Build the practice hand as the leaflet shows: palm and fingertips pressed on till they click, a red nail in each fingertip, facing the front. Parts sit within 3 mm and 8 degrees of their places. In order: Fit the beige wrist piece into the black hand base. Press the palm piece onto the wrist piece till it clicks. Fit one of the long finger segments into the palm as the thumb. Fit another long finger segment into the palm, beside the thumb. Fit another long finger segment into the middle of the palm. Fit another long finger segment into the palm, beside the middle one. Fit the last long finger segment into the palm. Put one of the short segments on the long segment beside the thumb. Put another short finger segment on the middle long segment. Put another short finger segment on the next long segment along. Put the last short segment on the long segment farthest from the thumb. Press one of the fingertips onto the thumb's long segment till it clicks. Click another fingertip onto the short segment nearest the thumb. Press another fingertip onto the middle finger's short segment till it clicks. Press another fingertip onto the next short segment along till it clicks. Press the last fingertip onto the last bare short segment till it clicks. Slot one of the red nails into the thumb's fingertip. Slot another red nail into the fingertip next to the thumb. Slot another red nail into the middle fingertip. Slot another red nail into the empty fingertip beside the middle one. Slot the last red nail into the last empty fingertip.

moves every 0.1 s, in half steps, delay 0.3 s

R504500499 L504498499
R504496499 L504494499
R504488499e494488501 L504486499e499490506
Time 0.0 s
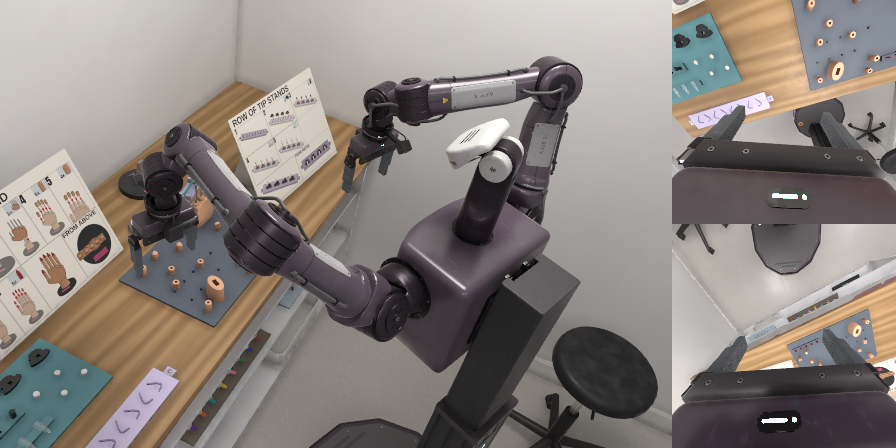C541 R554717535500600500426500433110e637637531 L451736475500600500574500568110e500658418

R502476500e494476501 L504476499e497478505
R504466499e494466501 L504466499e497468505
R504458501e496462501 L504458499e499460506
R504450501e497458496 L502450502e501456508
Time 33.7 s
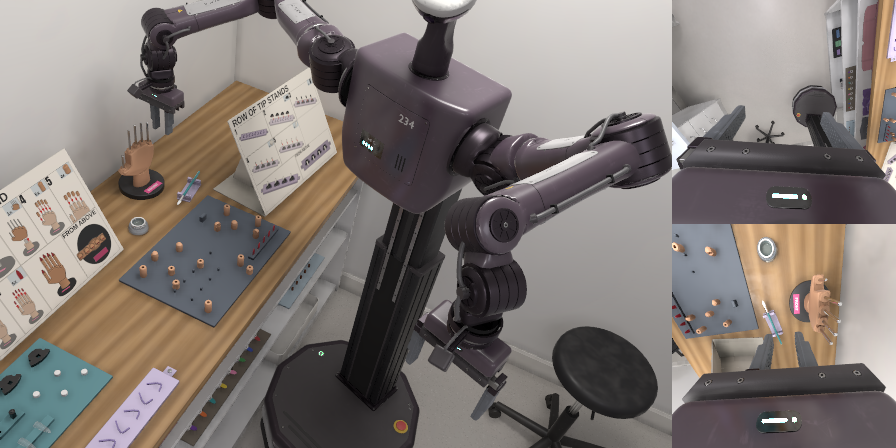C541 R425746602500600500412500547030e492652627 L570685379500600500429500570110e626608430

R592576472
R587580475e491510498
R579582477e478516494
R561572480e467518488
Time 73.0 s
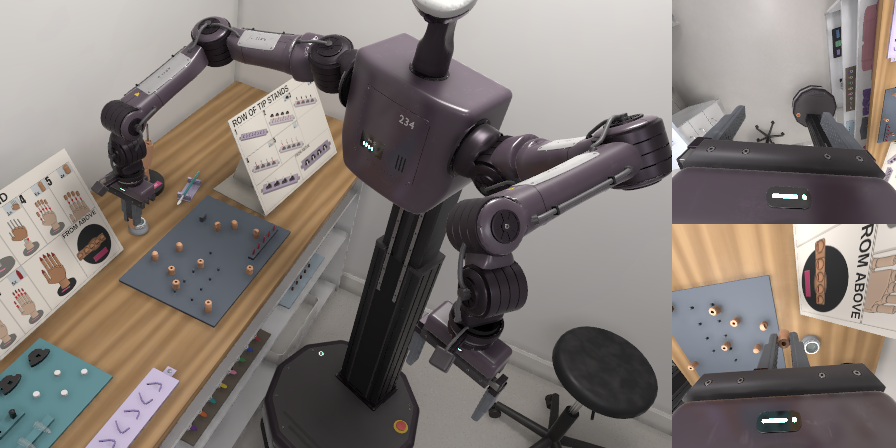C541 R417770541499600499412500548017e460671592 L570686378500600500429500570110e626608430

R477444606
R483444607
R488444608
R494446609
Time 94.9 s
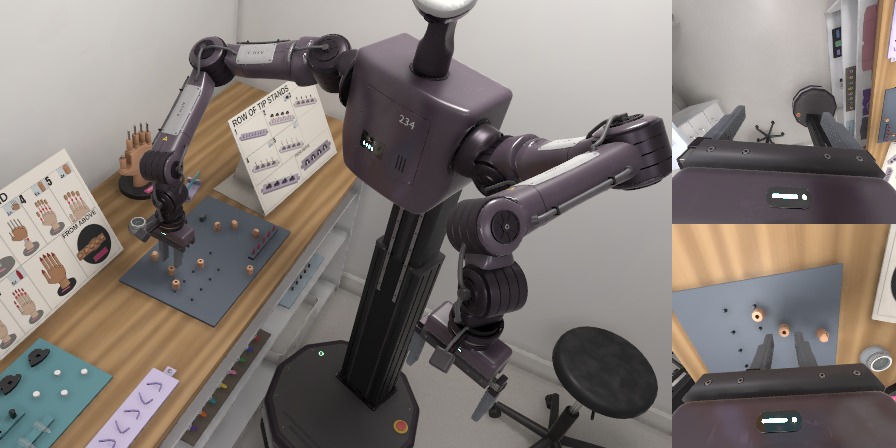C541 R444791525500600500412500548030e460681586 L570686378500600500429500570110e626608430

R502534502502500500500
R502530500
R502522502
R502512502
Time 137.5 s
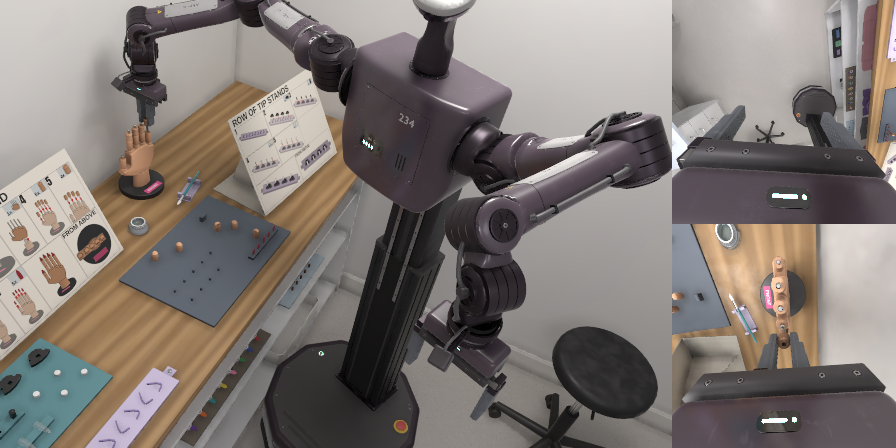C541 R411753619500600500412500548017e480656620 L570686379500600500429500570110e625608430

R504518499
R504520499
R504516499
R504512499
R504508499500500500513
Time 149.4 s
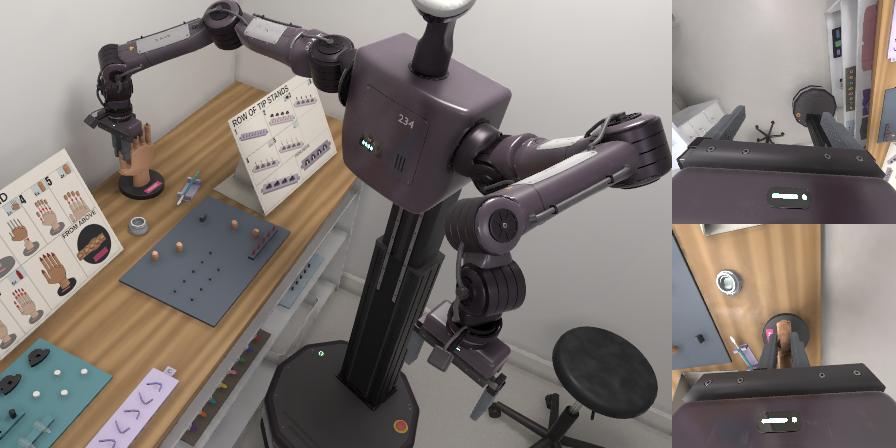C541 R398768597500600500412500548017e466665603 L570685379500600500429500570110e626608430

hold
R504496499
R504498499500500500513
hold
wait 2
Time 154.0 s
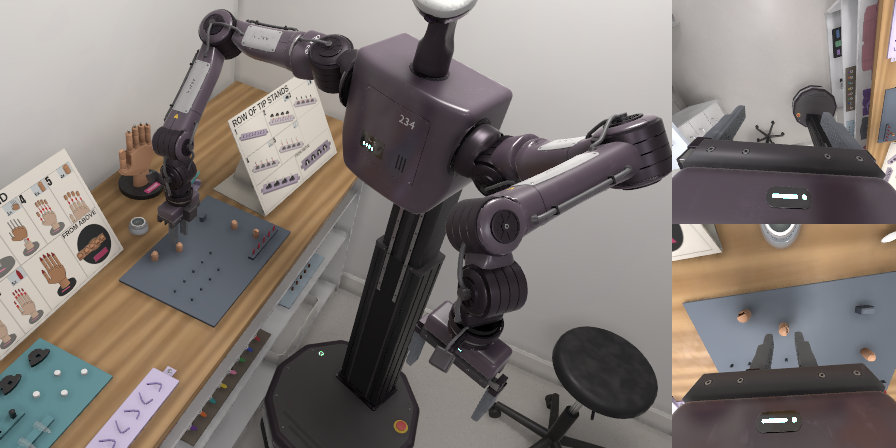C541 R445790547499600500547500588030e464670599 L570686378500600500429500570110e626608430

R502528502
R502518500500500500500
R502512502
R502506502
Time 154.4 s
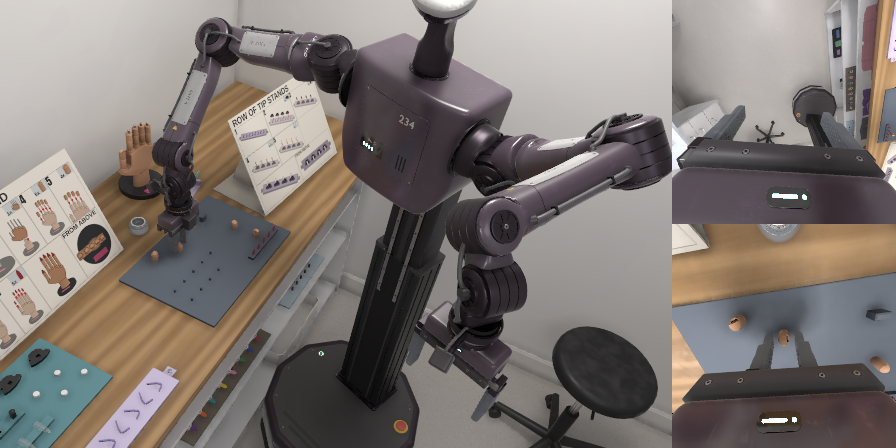C541 R445798547500600500548500588030e462673596 L570686378500600500429500570110e626608430

hold
hold
R502500500500500500470
hold
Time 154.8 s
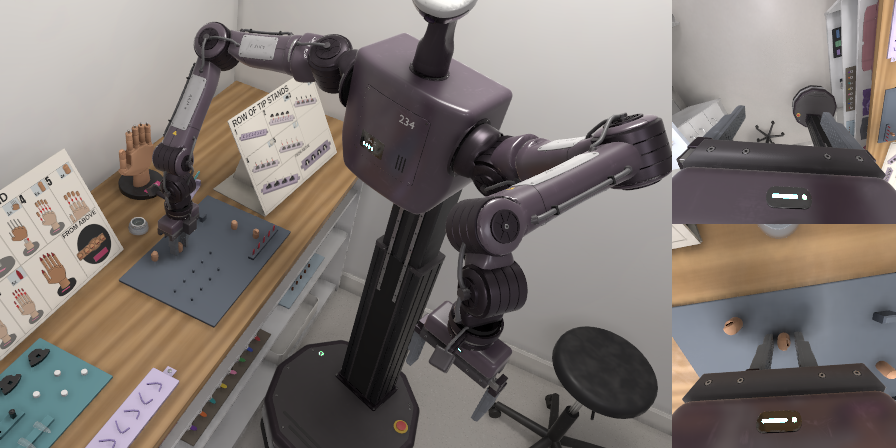C541 R445801547500600500547500588030e462675594 L570686378500600500429500570110e626608430

hold
R500498502
hold
hold
hold
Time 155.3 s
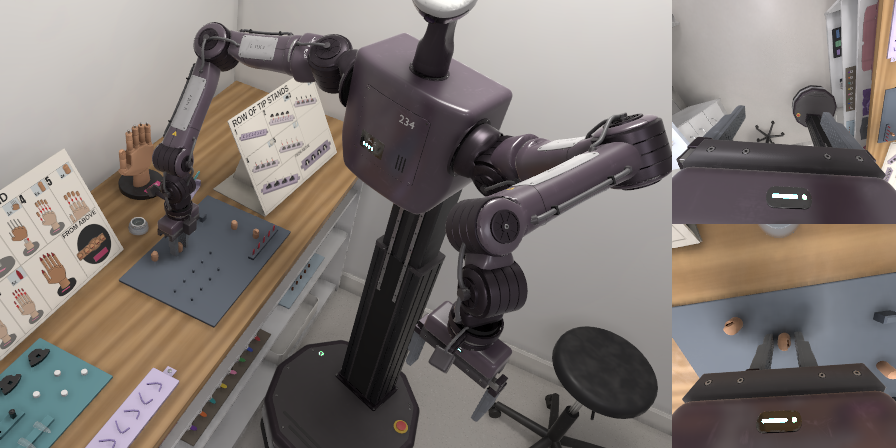C541 R445801547500600500547500588030e462675594 L570686378500600500429500570110e626608430

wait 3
R500480502
R493460505500504500500
R473444517500518500500
R455434531500532500500
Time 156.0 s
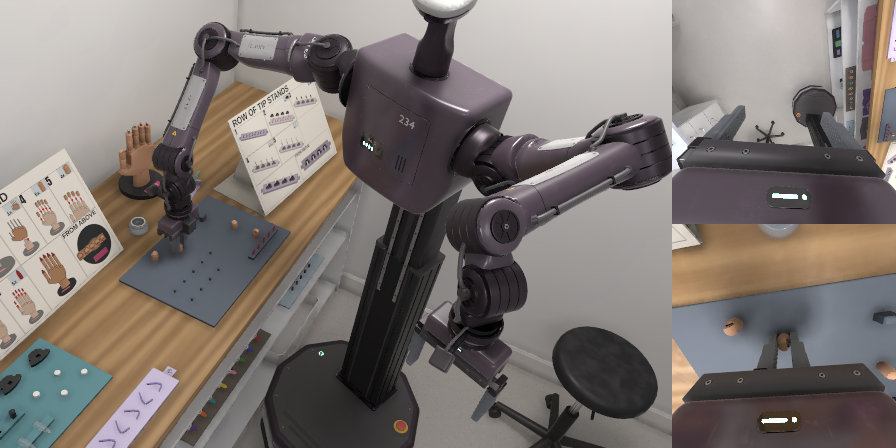C541 R445801547500600500547500588017e462675594 L570686378500600500429500570110e626608430

R439426544500550500500
R427422554500562500500
R426422561500566500500
R429422566500568500500
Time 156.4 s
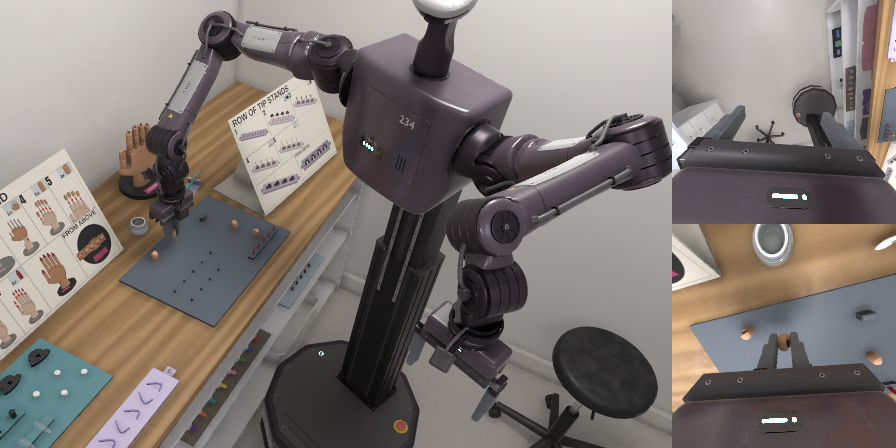C541 R440791549500600500556500583017e464669600 L570686378500600500429500570110e626608430

R434424571500568500500
R441424576500568500500
R446424583500568500500
R453426588502568500500
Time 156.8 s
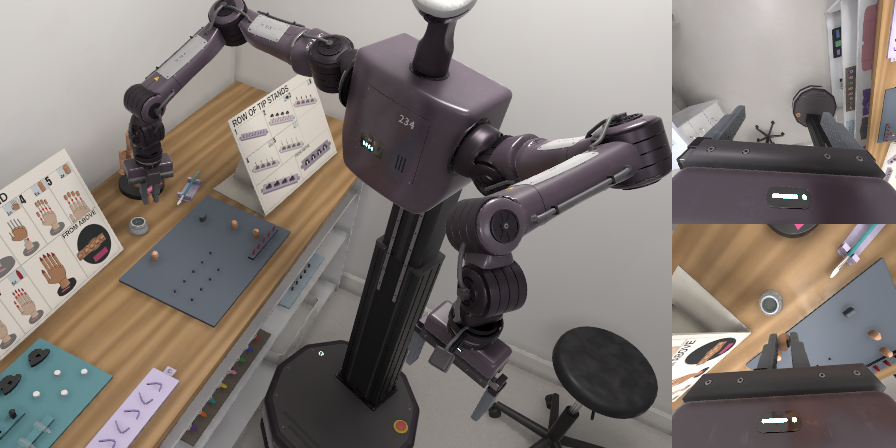C541 R422772564500600500591500542017e468663608 L570686378500600500429500570110e626608430

R462430589502566500500
R468436589500562500500
R476450578500548500500
R486468564502530500500
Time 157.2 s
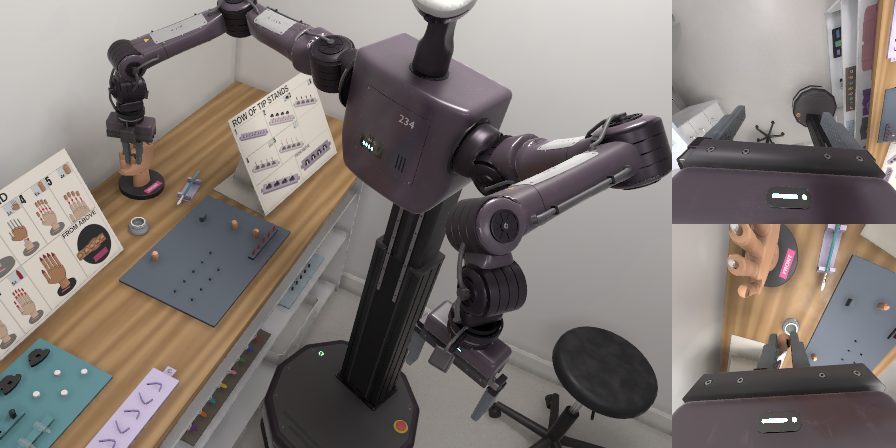C541 R409755582500600500600500490017e472660612 L570686378500600500429500570110e626608430

R490488545502516500500
R495504527
R500512512
R503512504500500502500
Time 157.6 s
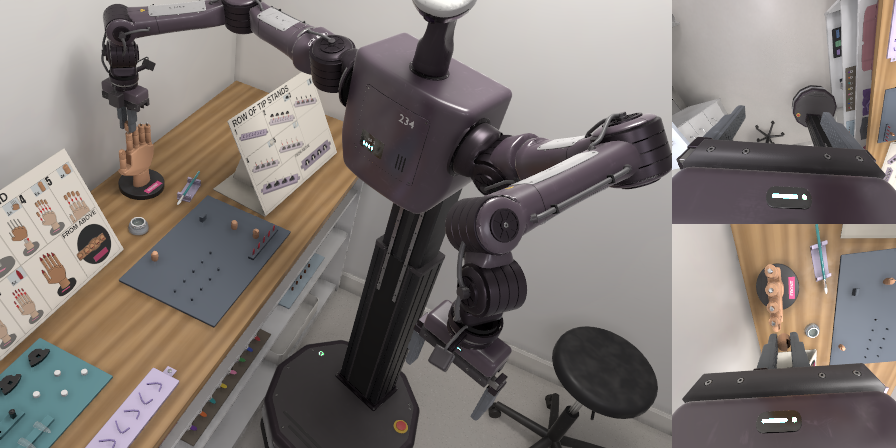C541 R403745600500600500589500454017e473659613 L570685379500600500429500570110e626608430

R504506499
hold
R504498501
hold
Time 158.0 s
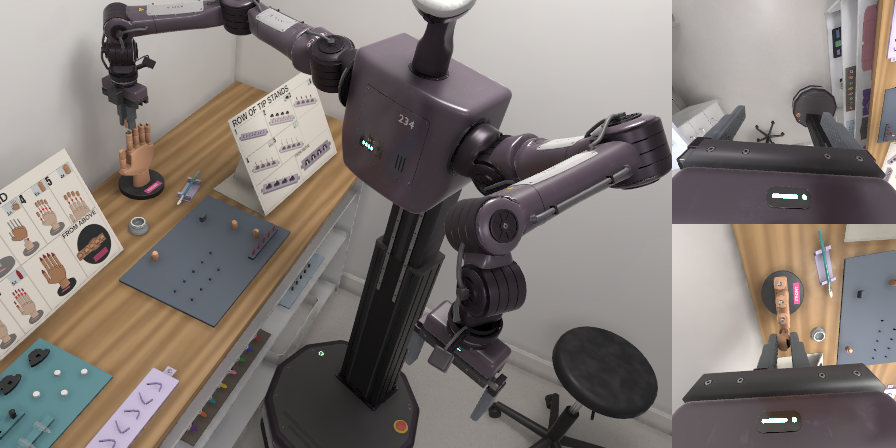C541 R402747603500600500588500452017e473659613 L570686378500600500429500570110e626608430

hold
hold
R504498497
R506498497
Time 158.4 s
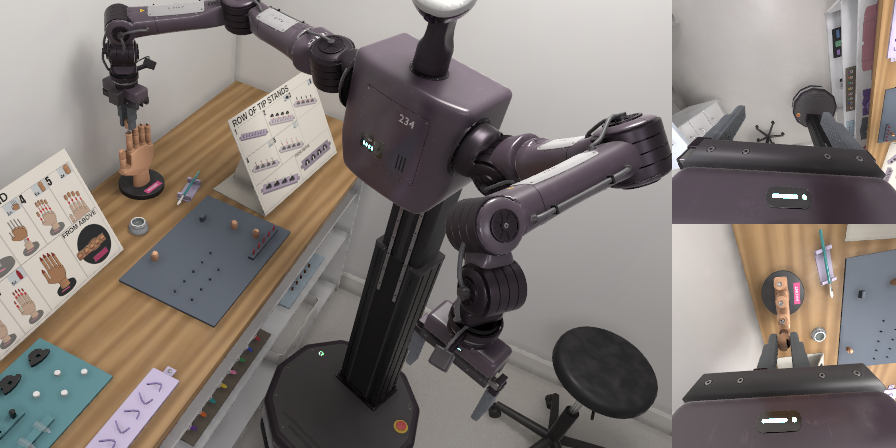C541 R402747603500600500588500452017e473659613 L570686378500600500429500570110e626608430

hold
hold
hold
R503502504
R501506504
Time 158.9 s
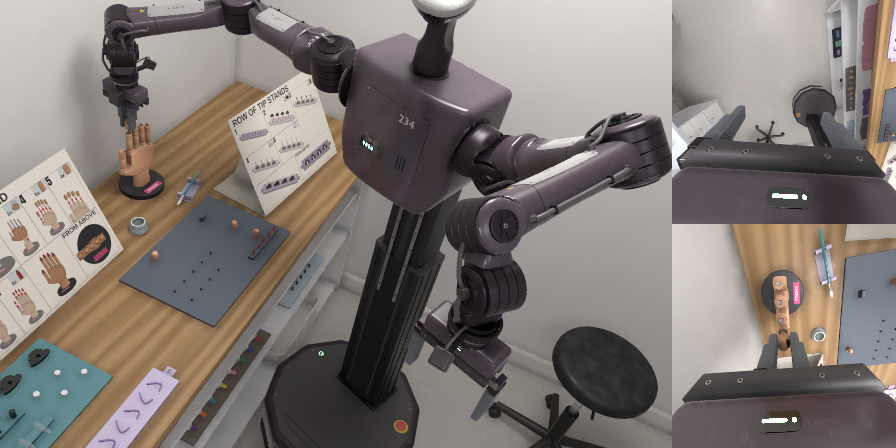C541 R402747603500600500588500452017e473659613 L570686378500600500429500570110e626608430

R500506502500498500500
R502504500
R504504499
R504502499
R502504502
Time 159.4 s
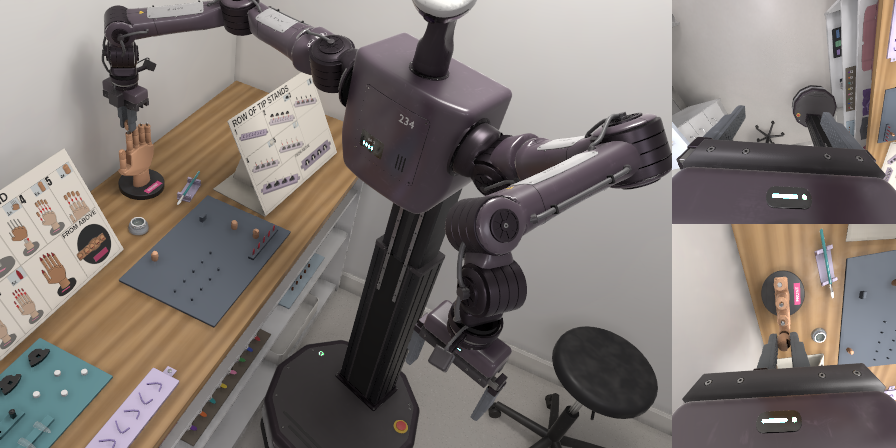C541 R402748604500600500588500453017e472660612 L570686379500600500429500570110e626608430

R502504502
R502504502
hold
hold
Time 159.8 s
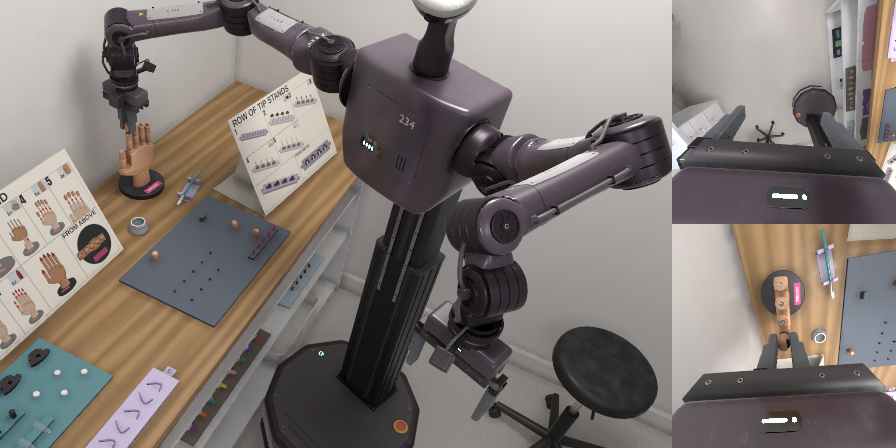C541 R402749603500600500588500453017e472660612 L570686378500600500429500570110e626608430

R502506502
R504510501
R504516501
R504518501
R504518501
hold
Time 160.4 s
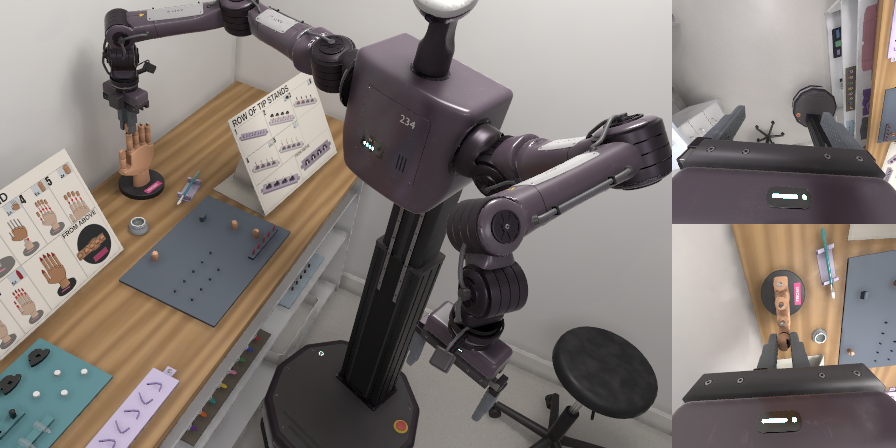C541 R402750603500600500588500453017e472660612 L570686378500600500429500570110e625608430

hold
R502506502
R502502502
R504498501
R504494501
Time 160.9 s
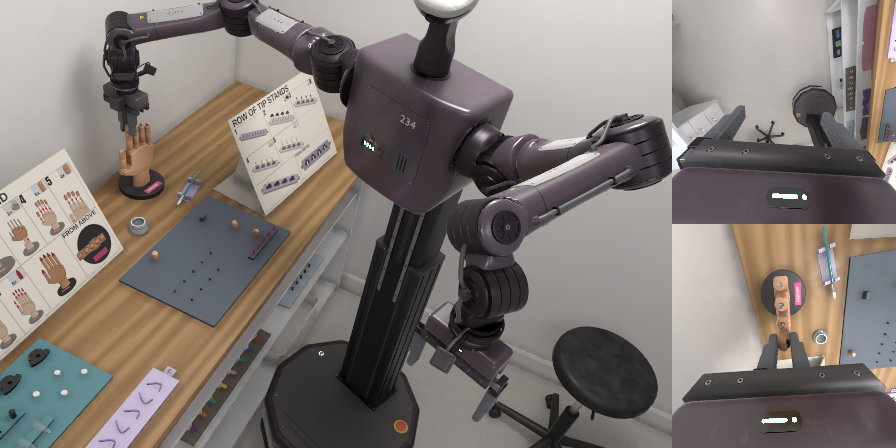C541 R402751603499600500588500453017e472660612 L571686378500600500429500570110e625608430

hold
hold
hold
R504496501
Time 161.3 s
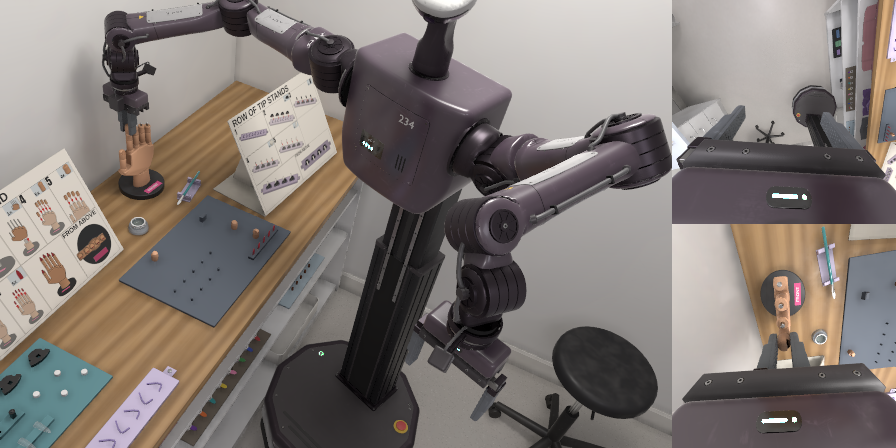C541 R402751603500600500588500453017e472660612 L570686378500600500429500570110e625608430

R502498502500500500513
hold
hold
hold
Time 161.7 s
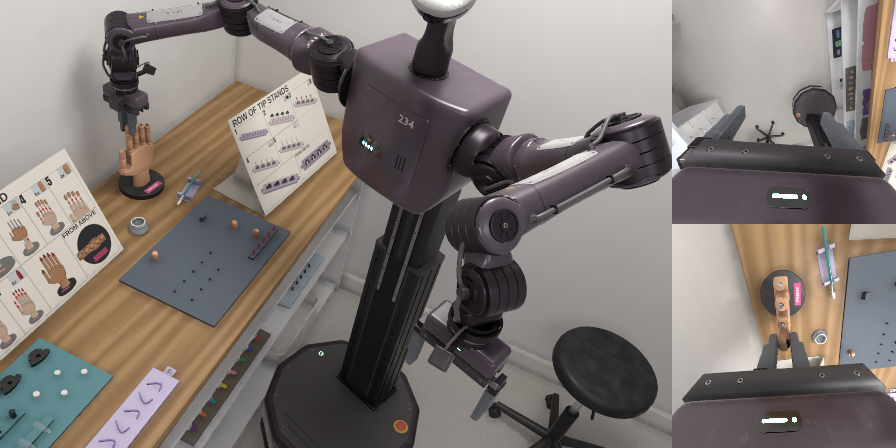C541 R402751603500600500588500453017e472660612 L570685378500600500429500570110e626608430

hold
R504498499
hold
hold
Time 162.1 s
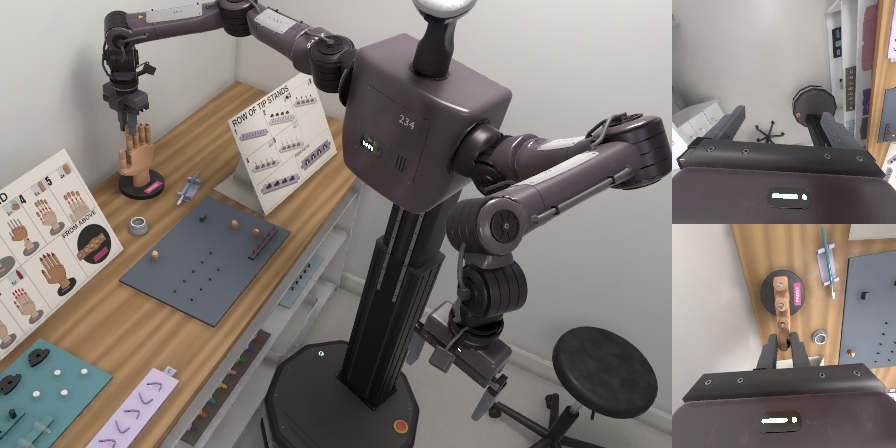C541 R402751604500600500588500453025e472660612 L570686378500600500429500570110e626608430

hold
hold
R504480499
R504462499
R503452493
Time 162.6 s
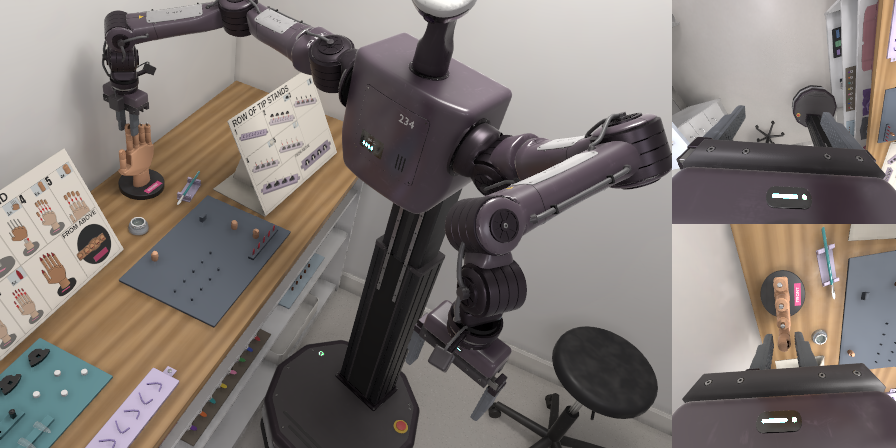C541 R402751604500600500588500453030e472660612 L570686378500600500429500570110e626608430

R503454483
R505474460500498500500
R508500435500494500500
R510526413500490500500
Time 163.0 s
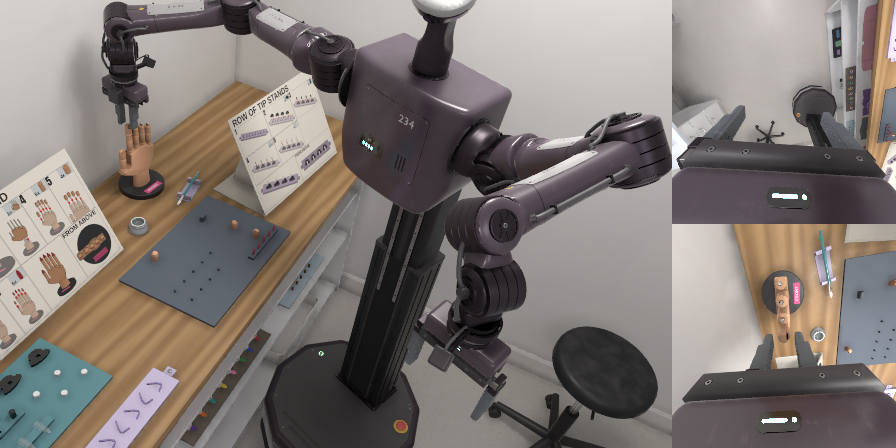C541 R402745603500600500588500453030e473659613 L570685379500600500429500570110e626608430

R513544398500488500500
R523556396500486500500
R532562398500486500500e476514470
R539564403500486500500e473512466
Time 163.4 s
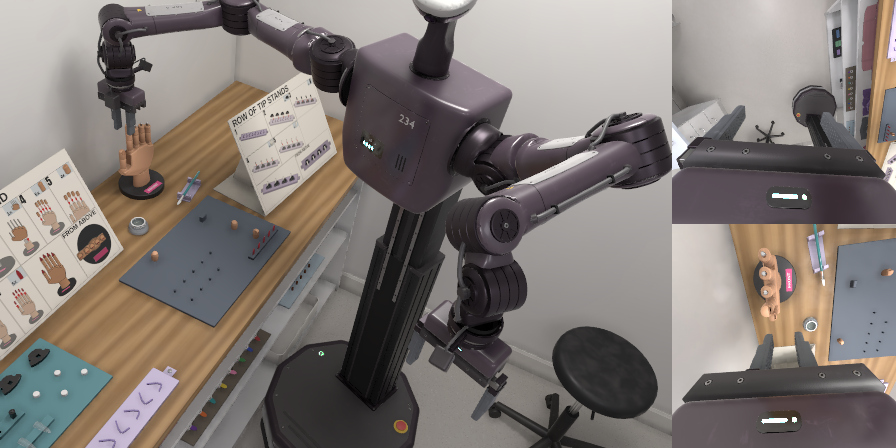C541 R403743592500600500590500456030e471660611 L570686379500600500429500570110e625608430

R545562404498486500500
R552564409498486500500
R561568415500486500500
R562568421500486502500
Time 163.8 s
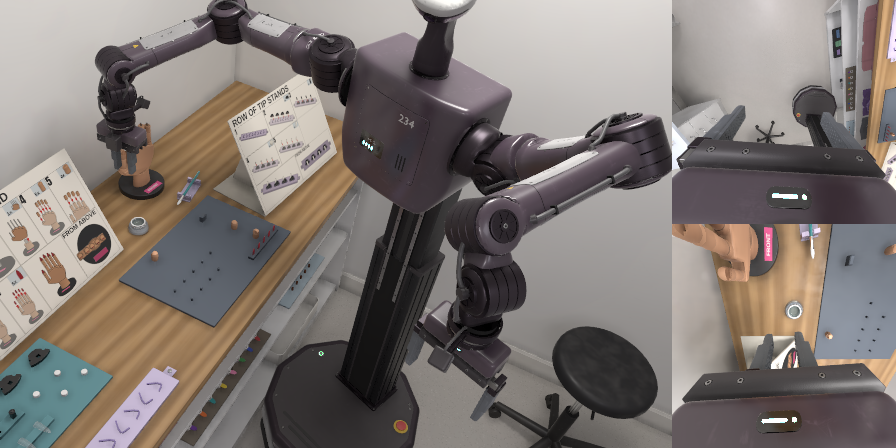C541 R408756569501600500594500465030e466663605 L570686378500600500429500570110e626608430

R562566427498486500500
R554558443498490500500
R543550459500494500500
R528540476500496500500
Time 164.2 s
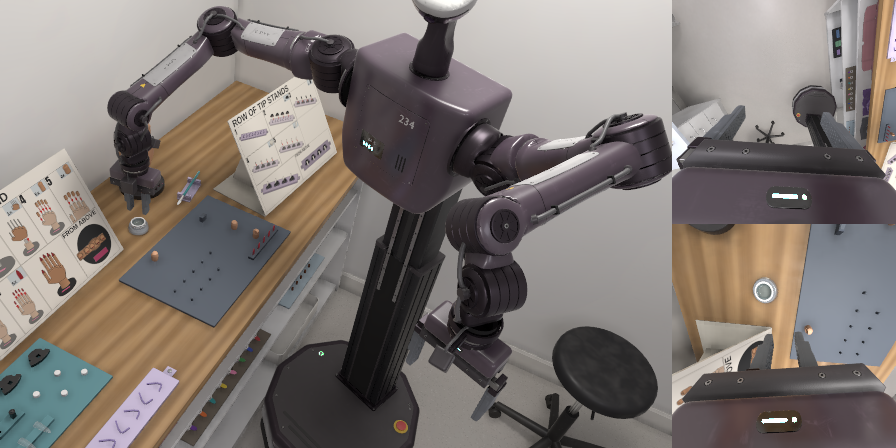C541 R421773547500600501597500477030e462668597 L570686378500600500429500570110e626608430

R516530489
R509522496
R504514499
R502506502
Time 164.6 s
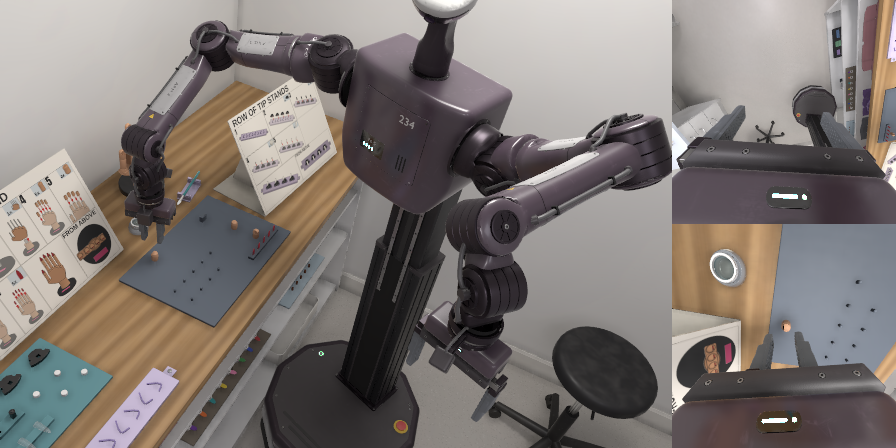C541 R430784537501600500598500483030e460674591 L570686378500600500429500570110e626608430

hold
hold
hold
hold
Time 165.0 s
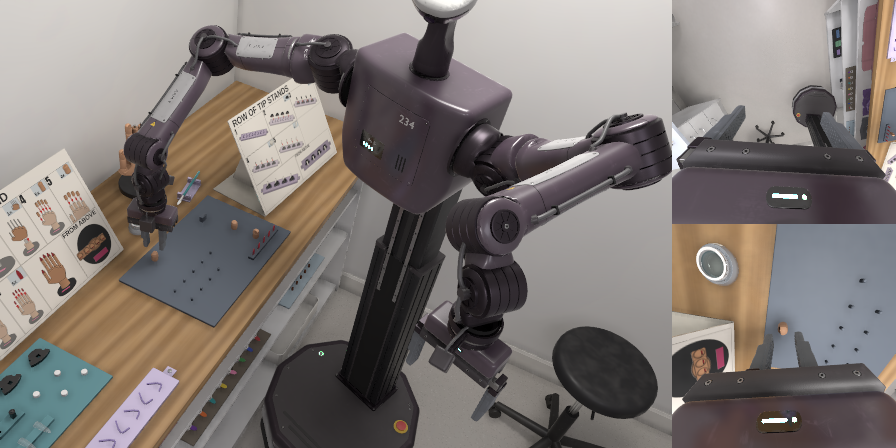C541 R431789536500600500599500483030e460675589 L570686378500600500429500570110e626608430

R500498502
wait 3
R500512502
R501526504
R502534502
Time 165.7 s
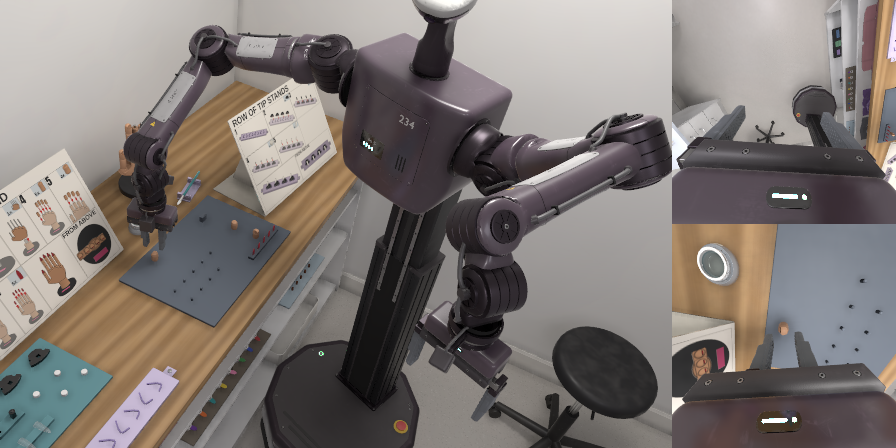C541 R431789536500600500599500483030e460675589 L570686378500600500429500570110e626608430

R500536502498500502500e496514478
R502532502
R502522500
R502516502
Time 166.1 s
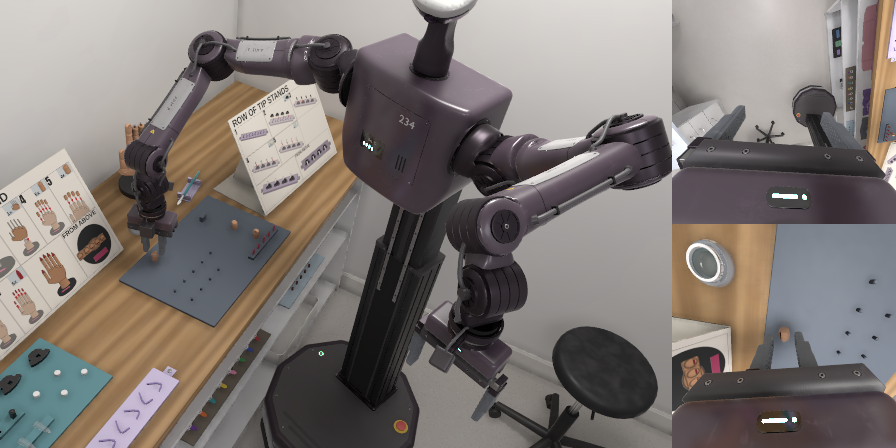C541 R431795537500600500599500483030e460678587 L570686378500600500429500570110e626608430

R502510502
hold
hold
R502498502500500500470
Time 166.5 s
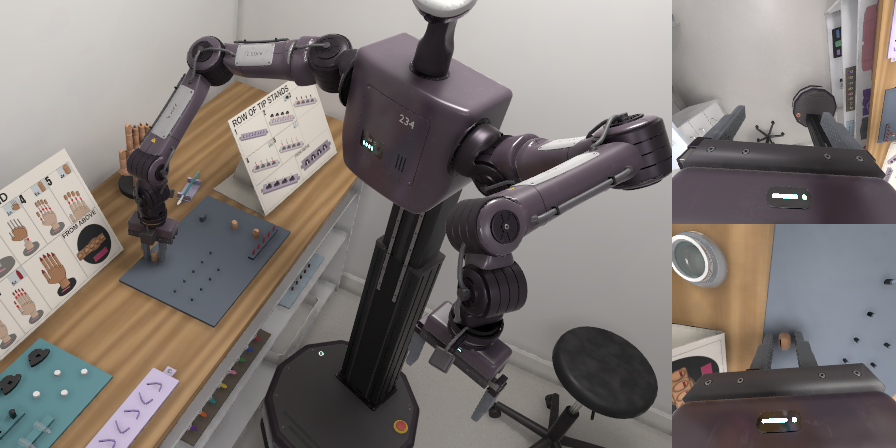C541 R431800537500600500599500483030e459680585 L570686378500600500429500570110e626608430

hold
hold
hold
hold
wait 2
